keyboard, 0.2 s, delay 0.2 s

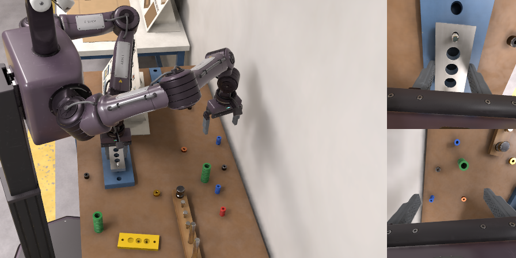R 193 1138 1175, 0 100 0, -88 0 -47, 110. L -180 1343 1192, 0 100 0, -98 0 -21, 54. Base. Camera 1401, 6 70 71, 100 -8 0

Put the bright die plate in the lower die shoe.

L> f5 x10
